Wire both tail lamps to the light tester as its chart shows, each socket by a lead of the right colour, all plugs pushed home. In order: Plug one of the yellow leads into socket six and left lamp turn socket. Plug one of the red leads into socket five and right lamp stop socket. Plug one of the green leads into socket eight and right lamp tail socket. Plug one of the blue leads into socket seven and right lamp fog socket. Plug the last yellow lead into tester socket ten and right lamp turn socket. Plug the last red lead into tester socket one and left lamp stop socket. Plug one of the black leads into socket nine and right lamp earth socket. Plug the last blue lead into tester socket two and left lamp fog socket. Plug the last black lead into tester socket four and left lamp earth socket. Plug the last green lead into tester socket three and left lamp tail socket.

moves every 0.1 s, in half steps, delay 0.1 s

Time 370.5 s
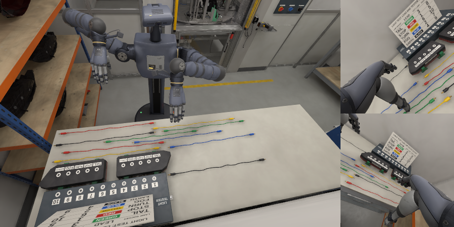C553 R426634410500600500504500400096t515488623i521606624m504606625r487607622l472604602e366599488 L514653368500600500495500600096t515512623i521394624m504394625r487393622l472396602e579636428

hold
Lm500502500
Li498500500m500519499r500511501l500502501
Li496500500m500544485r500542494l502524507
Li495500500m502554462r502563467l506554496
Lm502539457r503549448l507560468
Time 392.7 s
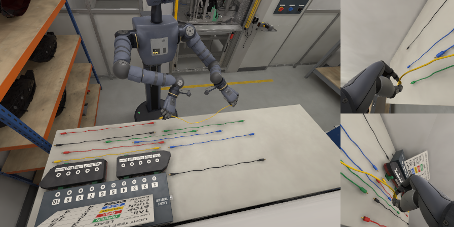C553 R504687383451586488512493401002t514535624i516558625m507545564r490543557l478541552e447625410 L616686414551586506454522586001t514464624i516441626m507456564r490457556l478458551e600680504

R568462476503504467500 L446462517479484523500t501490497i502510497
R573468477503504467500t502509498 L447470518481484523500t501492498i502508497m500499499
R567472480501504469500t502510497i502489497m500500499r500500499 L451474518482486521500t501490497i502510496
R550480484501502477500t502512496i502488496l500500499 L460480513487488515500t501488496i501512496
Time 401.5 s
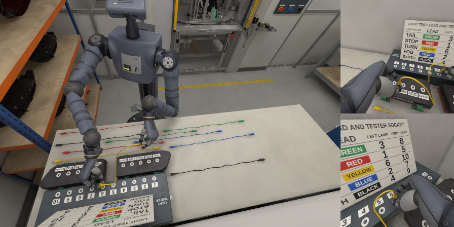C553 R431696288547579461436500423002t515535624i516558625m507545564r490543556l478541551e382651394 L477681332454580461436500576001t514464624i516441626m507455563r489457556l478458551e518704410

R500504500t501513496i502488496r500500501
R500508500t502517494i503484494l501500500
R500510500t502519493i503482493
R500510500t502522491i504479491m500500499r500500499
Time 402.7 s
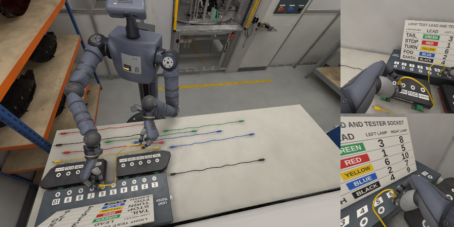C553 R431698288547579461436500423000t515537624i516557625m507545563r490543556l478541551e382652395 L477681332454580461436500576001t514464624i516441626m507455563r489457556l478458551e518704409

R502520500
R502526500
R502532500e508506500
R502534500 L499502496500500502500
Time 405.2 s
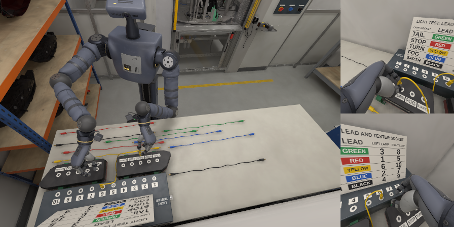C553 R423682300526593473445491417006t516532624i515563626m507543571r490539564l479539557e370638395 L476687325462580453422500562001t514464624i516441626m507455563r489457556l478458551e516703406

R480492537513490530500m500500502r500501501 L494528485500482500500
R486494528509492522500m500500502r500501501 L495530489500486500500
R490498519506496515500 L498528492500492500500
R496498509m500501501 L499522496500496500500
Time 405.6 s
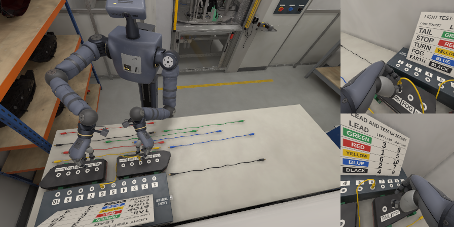C553 R418680309506598482453487412007t515531625i515563626m506543573r490540565l479539559e368633396 L475693321469580448414500551001t514464624i516441626m507455563r489457556l478458551e512704407

L500514500
hold
hold
hold
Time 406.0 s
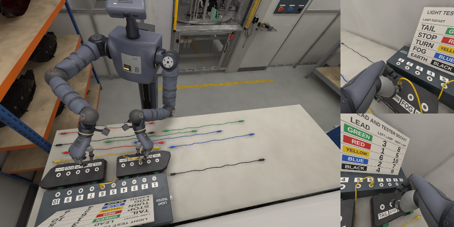C553 R418680310504599483454487412007t515531625i515562626m506544574r490540566l479539559e368632396 L474696321470580447413500550001t514464624i516441626m507455563r489457556l478458551e511704409

L502504500
L501508498
L500512498e512500499
L500514498e519498495
L500512500e519496495
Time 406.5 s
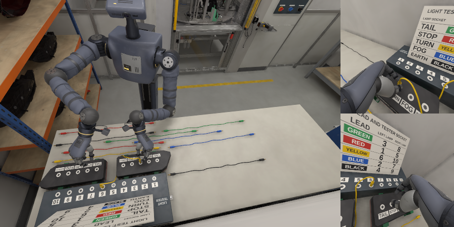C553 R418680310504599483454487412007t515531625i515562626m506544574r490540566l479539559e368632396 L475698321470580447413500550001t514464624i516441626m507455563r489457556l478458551e512704409

L500508500e516496496
Le510498498
L500504500t502491497i501508497
Lt502490497i502510497
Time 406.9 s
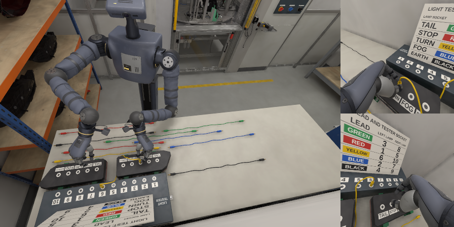C553 R418680310504599483454487412007t515531625i515562626m506544574r490540566l479539559e368632396 L475699321470579447413500550001t514464624i516441626m507455563r489457556l478458551e516704408

Lt502488496i502511496
Lt501487495i502513495m500500499
L500498500t501485495i502515495
L500492498t501484494i503516494
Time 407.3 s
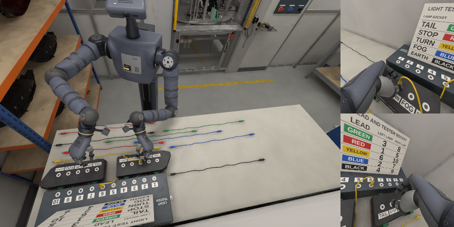C553 R418680310504599483454487412007t515531625i515562626m506544574r490540566l479539559e368632396 L475700321470580447413500550000t515463624i516441625m507455563r489457556l478458551e516704408

L499492496t501486495i502514495l500500499
L499496496t501492497i501509497
L499502496t501493498i501507498
L500506498m500500501l500500501
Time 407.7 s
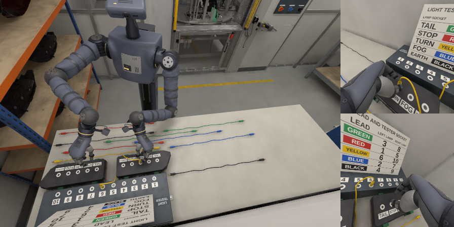C553 R418680310504599483454487412007t515531625i515562626m506544574r490540566l479539559e368632396 L474699320470580448413500550001t515463624i516441625m507455563r490457556l478458551e515703407

L500506500
L500504500l501500501
hold
Li501508497
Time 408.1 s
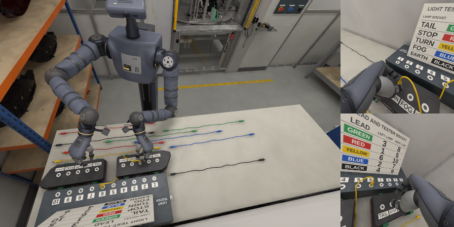C553 R418680310504599483454487412007t515531625i515562626m506544574r490540566l479539559e368632396 L474699320470580447413500550001t515464624i516441626m507455563r489457556l478458551e515703407

L500502500t500490497i501511497
L500498500t500487496i501513496
L502494500t500486495i502514495m500500499
L502492500t501484494i503516494l500500499
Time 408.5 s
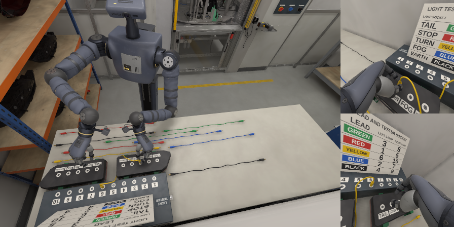C553 R418680310504599483454487412007t515531625i515562626m506544574r490540566l479539559e368632396 L474699320470580448413500550000t514463624i516441626m507455563r489457556l478458551e515703407

L504496501t501490497i502511496
L505502503t501493498i501507498
L502508501
L502510500m500500501l501500501
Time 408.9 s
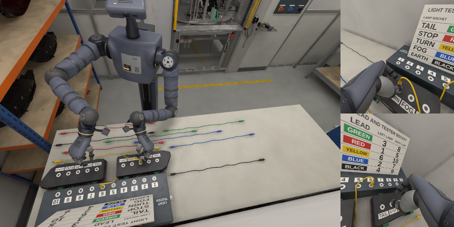C553 R418680310504599483454487412007t515531625i515562626m506544574r490540566l479539559e368632396 L475699320470579447413500550001t515464624i516441626m507455563r489457556l478458551e516703407

Lt500491497i501509497
Lt500489496i502511496
Lt500488496i502513495
Lt500486495i502515494m500500499
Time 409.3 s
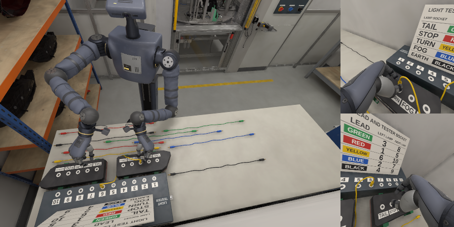C553 R418680310504599483454487412007t515531625i515562626m506544574r490540566l479539559e368632396 L475699320470579447413500550000t515463624i516441625m507455563r489457556l478458551e516704408

L498504500t500484494i502517493
L498498500i503516494
L494496501l500500499
L491498504t501487495i503514495
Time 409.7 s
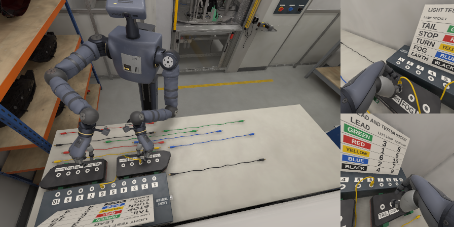C553 R418680310504599483454487412007t515531625i515562626m506544574r490540566l479539559e368632396 L475699320470580447413500550000t514463624i516442625m507455563r489457556l478458551e516704407

L493502504t501492497i501509497
L497504503t501493498i500507498
L499504502t502493498m500500501l500500501
hold
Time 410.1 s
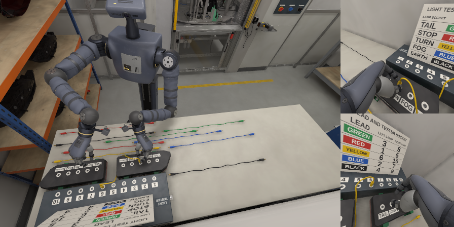C553 R418680310504599483454487412007t515531625i515562626m506544574r490540566l479539559e368632396 L474699321470580448413500550001t513464624i516441625m507455562r489457556l478458551e515704408

L500502500
hold
hold
L500502500t502488496i502512496r500500501l501500500
L500508500t503484495i503516494
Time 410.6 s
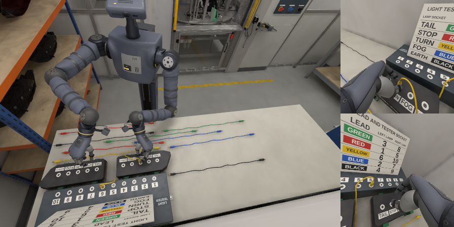C553 R418680310504599483454487412007t515531625i515562626m506544574r490540566l479539559e368632396 L474699321470580447413500550001t514464624i516441625m507455563r489457556l478458551e515704408

L500512500r500500499
L502518500t503482493i503517493
L502522500t502479491i503520491
L500524500t503475489i504523489m500500499e510502506
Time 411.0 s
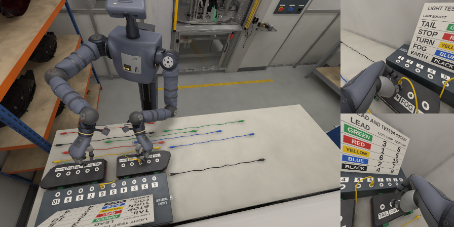C553 R418680310504599483454487412007t515531625i515562626m506544574r490540566l479539559e368632396 L474701321470579447413500550000t515463624i517442625m507455563r490457556l478458551e515704409

L500528500t503473488i505527487
L500532498t503470486i506530485
L498534499t503467483i507532482
L498530499t504467483
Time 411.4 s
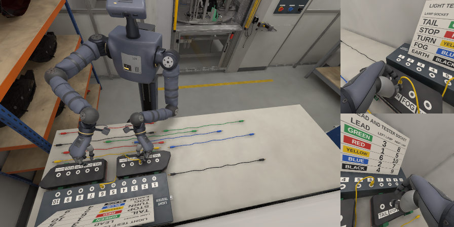C553 R418680310504598483454487412007t515531625i515562626m506544574r490540566l479539559e368632396 L474703321470579446413500549000t516463624i516442625m507455563r490457556l478458551e517705410

L497530497
L497530497
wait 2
L497524497
L498518499504500499500t502475489i505525488
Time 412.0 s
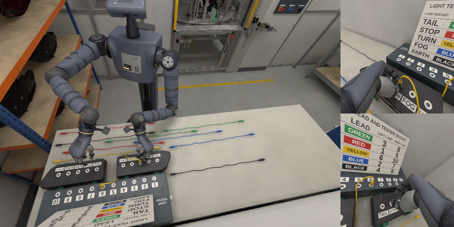C553 R418679311504598483454487412007t515531625i515562626m506544574r490540566l479539559e368632396 L474704321470578445413501549000t517462623i516442625m507455562r490457556l478458551e517705411

L500508498502500500500t500491497i501509497
L500498500t500501500i500499500
L500494502500500500500t500502500i500498500
L500490502t500502500
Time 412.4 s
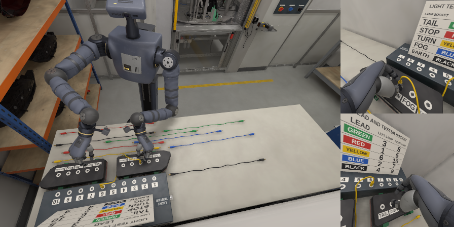C553 R418680310504599483454487412007t515531625i515562626m506544574r490540566l479539559e368632396 L475703321470579446413501550001t517464624i516441625m507455562r490457556l478458551e517705410

L503484505
L504478509
R499500502500498502500 L507468515501500498500t500502500m500500502r500501501l500501501
R495500503 L510458518503502495500r501503503l500500503e506492482
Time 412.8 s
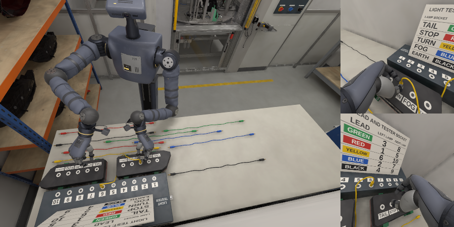C553 R418680310504599483454487412007t515531625i515562626m506544574r490540566l479539559e368632396 L475700323470578445413501550003t517465624i516440625m507455562r490457556l478458551e517705410

R489500505501498506500 L513462522507506488500t499502500i500499500m499501507r500502506l500501503
R484500510503496512500 L514468525512508481500t499502501m499501508r500501504l501503504
R478500513503492514500e485484506 L516476527517510476500r500500503l501502504
R473500516504492516500 L516482525520514473500i499499500m500500502r500500502l501501504e489494486
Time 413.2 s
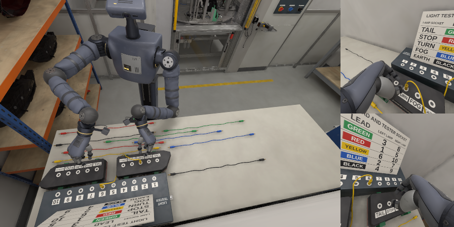C553 R415680311499599485457486411007t515531625i515562626m506544574r490540566l479539559e367631396 L478692327475583451415506553005t516468624i516439625m506456569r490460561l478460555e518703406

R469500517504492518500 L514484525520514471500m500500502r500500502l500499503e469502497
R469500517505492519500 L512482524520514471500m500500502r500500502l500500502e443508511
R466500520505490521500 L511480522520514471500r500500502e419512521
R460500524507488523500 L512480524520514471500m500500502r500500502e413508522
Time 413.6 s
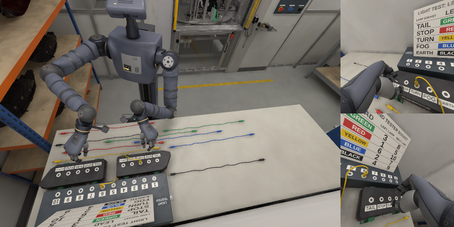C553 R408680315487598487465483408007t515531625i515562626m506544574r490540566l479539559e363628398 L482688333490593466424515563007t516469625i515438625m506456573r490460564l478461559e512703405

R457502526508488525500 L512478524520514471500e422502516
R456500524506488525500 L511476520519514469500e430494510
R458500524506488525500 L512476518520514471500e442490507
R462502523505490523500 L510480518518512473500e456490504
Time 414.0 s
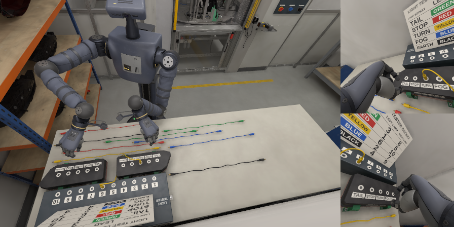C553 R399680320470595490477482404007t515531625i515562626m506544574r490540566l479539559e358625401 L485684339508598480435520573007t516469625i515438625m506456574r490460566l478461559e494703409

R471502517505492519500 L507486515512508479500e472494502
R482500512503494512500 L504490509507506486500e484496502
R491500506501498506500 L503494503e492498500
hold
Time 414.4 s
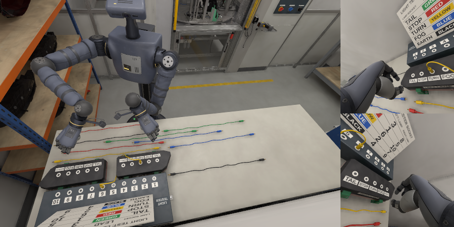C553 R392680324458590490486483403007t515531625i515562626m506544574r490540566l479539559e354623404 L488680342522597489444522580007t516469625i515438625m506456574r490460566l478461559e487702409

hold
hold
B501500500
B504500499
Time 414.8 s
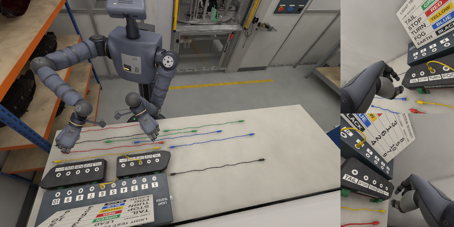C553 R391680325457590491486483403007t515531625i515562626m506544574r490540566l479539559e354623404 L488680342523597489444522580007t516469625i515438625m506456574r490460566l478461559e487702409

L500500500502500500500 B505500498
hold
hold
hold
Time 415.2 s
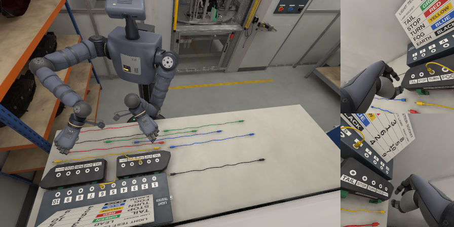C553 R390680323457590491485483403007t515531625i515562626m506544574r490540566l479539559e354623403 L487680341523597490444521580007t516469625i515438625m506456574r490460566l478461559e486701408

R501496504
hold
hold
hold
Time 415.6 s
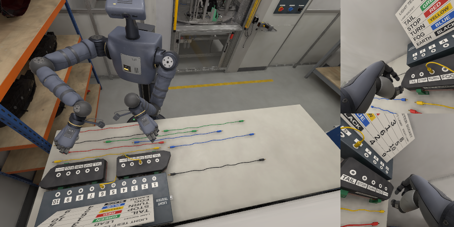C553 R390680324457590491485483403007t515531625i515562626m506544574r490540566l479539559e353623403 L487680341523597490444521580007t516469625i515438625m506456574r490460566l478461559e486701408

hold
hold
R495504503501498504500 L503504503503502495500
R489510507502496508500 L504510507506504490500
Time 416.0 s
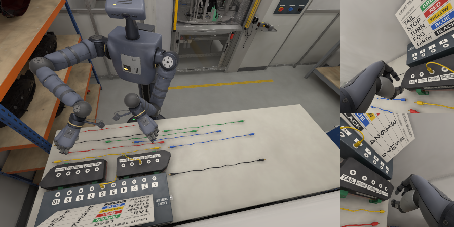C553 R390680324457590491485483403007t515531625i515562626m506544574r490540566l479539559e353623403 L487680341523597490444521580007t516469625i515438625m506456574r490460566l478461559e486701408

R480518513503494512500 L507518513510508483500e506510515
R473524518504492516500 L510524518515512478500e509512522
R466528520505492519500 L512528524519512475500e519514522
R464530521505490521500 L512530524518512473500e526514523
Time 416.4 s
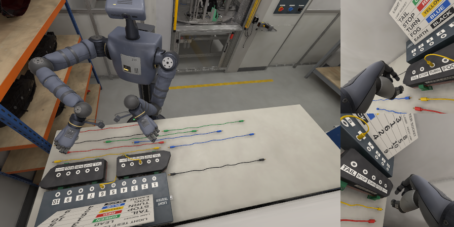C553 R386683326450586491491484402007t515531625i515562626m506544574r490540566l479539559e351623404 L489683344534594496452521585007t516469625i515438625m506456574r490460566l478461559e488703411

R466532522507490521500 L512532524518514471500e526516525
R466532522507490521500 L514532524520514471500
R464532521505490521500 L514532524520514473500
R464530521505490521500 L514532524518514473500
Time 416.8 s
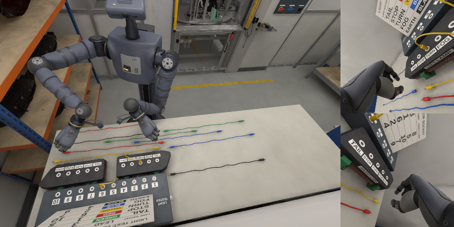C553 R377690331437577490501488401007t515531625i515562626m506544574r490540566l479539559e348625407 L493690350553584504465517592007t516469625i515438625m506456574r490460566l478461559e494707416

R464530523505490521500 L512532526518514471500e526512533
R464532523505490521500 L512532526520512471500e517512539
R468536520505490519500 L512536524518512473500e512512542
R471540517504492518500 L511542520515512478500e520510541
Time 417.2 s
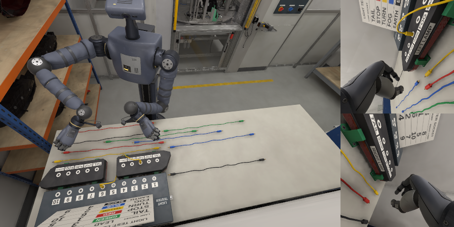C553 R369696336426566487510493401007t515531625i515562626m506544574r490540566l479539559e345626409 L496696355571570509478510597007t516469625i515438625m506456574r490460566l478461559e500710423

R478546513503494514500 L509548514511508485500
R487550507 L506552507506504490500
R496544501500498502500 L503546503
R500532500 L500530502
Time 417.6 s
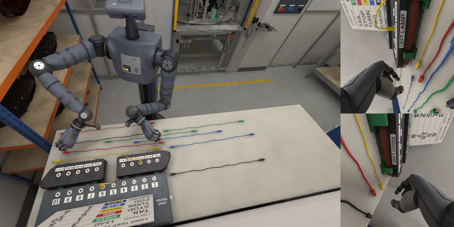C553 R364706338421559485515496401007t515531625i515562626m506544574r490540566l479539559e345632409 L499706358580559510485504599007t516469625i515438625m506456574r490460566l478461559e504711430

R500516502 L500514500
L500504500
hold
hold
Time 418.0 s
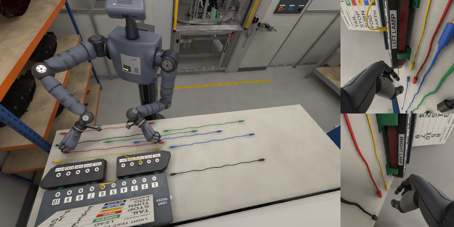C553 R364710338421559485516496401007t515531625i515562626m506544574r490540566l479539559e346634409 L499710359580559510485504599007t516469625i515438625m506456574r490460566l478461559e505712432

R498514499 L500514500
R496530499 L500530500
R498542499 L500544498
R498548499500502500500e508544500 L500548498500502500500
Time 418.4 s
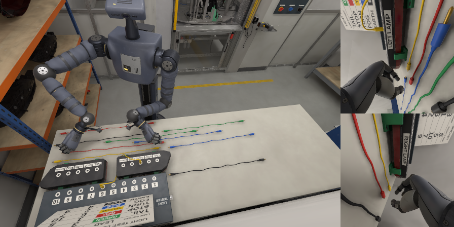C553 R363715338421559485516496401007t515531625i515562626m506544574r490540566l479539559e346637409 L499715359580559510485504599007t516469625i515438625m506456574r490460566l478461559e506712434

R498544500e503546505 L500542498
R498532500e501532506 L500532498
R500518500 L500518498
R500510500 L502510500
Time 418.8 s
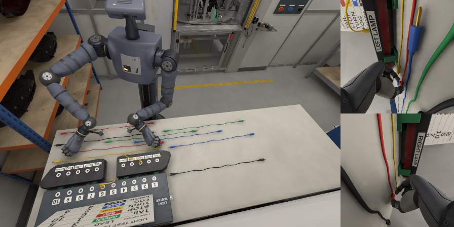C553 R363723338420559486515496401007t515531625i515562626m506544574r490540566l479539559e347645409 L498723358580559509486504599007t516469625i515438625m506456574r490460566l478461559e507712436

R502508501 L502508500
R500508502 L500508500
hold
Rt502500500 Li500500501
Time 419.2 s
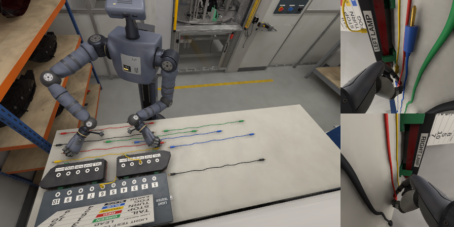C553 R363725338420559486515496401007t513532625i515563626m506544574r490540566l479539559e348646409 L499724358580559509486504599006t514468625i515438625m506456574r490460566l478461559e507712437

L500504500
Rt502506500i501495500 Lt502494500i501504500
Li501506500
Rt502506500i501494500 Lt502494500
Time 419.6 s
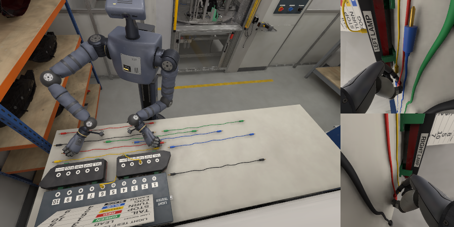C553 R363724338420559486515496401004t514534625i515561626m506544574r490540566l479539559e348646409 L499724358580559509486504599004t513466625i515438626m506456574r490460566l478461559e507712437

Rt501503499 Li501507500
Rt502506498i501493498 Lt502494498i501507498m500500499
Rt502511496i502488495m500500497r500500497l500500498 Lt502489496i502511495m500500497r500499498l501499498
Rt502514495i502485494l501500497 Lt503485495i503515494r500500497
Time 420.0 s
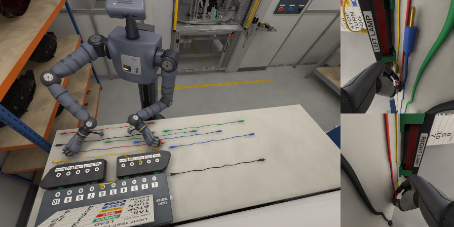C553 R363724338420559485515496401001t514536624i516560626m506544574r490540565l479539559e348646409 L498724358580559509486504599001t514464625i515440627m506456574r490460566l478461559e507712437

Rm500500497r500500497 Lt502487495m500500497r500500497l501499497
Rm500500497r500500497l501501497 Lt502487496m500500497r500500497
Rm500500497 Lm500500497r500500497l500500498
Rm500500497r500500497l500500498 Lt502488496m500500497r500500497l500500498
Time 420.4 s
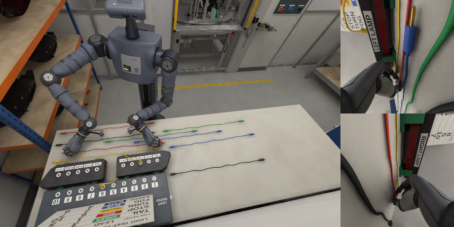C553 R363724338420559485515496401000t514537624i516559626m506544570r490540561l479540555e348647409 L499724358580559509486504599000t514463624i516440626m506456570r490460562l479460556e507712437

Rm500500497r500500497l500500498
Lm500500497r500499497l500499498
R500500500t502516495i503483494m500500497r499501498l500501498 L500502500t502485494i503518493m500500497l500499498
R500496500t502516494i503482493m500500497 L500498500t502484494i503519493m500500497r500499498l500499498
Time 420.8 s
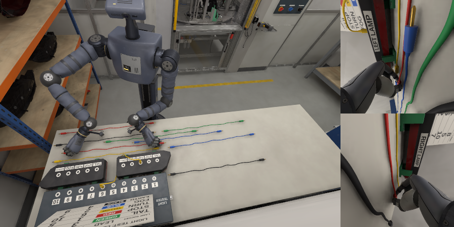C553 R363724338420559485515496401000t514537624i516559626m507544566r491540558l479540553e348647409 L499724358580559509486504599000t514463624i516440626m506456566r490459558l479459553e507712437

R500486500 L498486500m500500497r500499498l500499498
R502470500t502512496i502487495m500501498r500501499l500501499 L496470501t502486495i502516494m500499498
R506458501499502496500t502507498i502491497 L494458499499498502500t502491497i502511496m500499498r499499499
R508448500498504490500r500502499 L493450497497496505500t502493498i502509497m500500499r499499499
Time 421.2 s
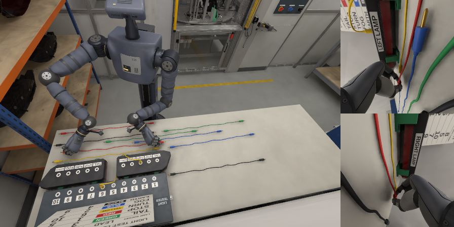C553 R364720338421559486515496401000t514537624i516559625m507545563r490541557l478541552e347645409 L498720358580559509486504599000t514463624i516441626m507455563r490458556l478458551e507712436

R508446498496506482500e482468510 L492448494494496510500r500499500
R507448496494510475500e477466516 L492450492491494512500t501491498m500500501
R507452496493512469500 L491452490489492515500e486496468
R505454497492514467500 L491454490490490517500e491494463
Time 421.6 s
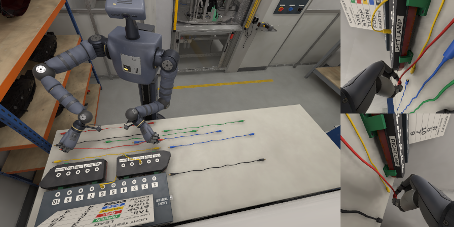C553 R366709338430570488508491401001t514536624i517559626m507545563r490543556l478542551e343638412 L496709356575566509481508598001t514464625i516441626m507455563r490457556l478458551e502711432

R505452495492514467500 L493454489490490517500e493492461
R505452497490514467500 L493456489490492517500e489492463
R505454497490514467500 L494454491490492517500e488492466
R505454497492514467500 L494454491490492517500
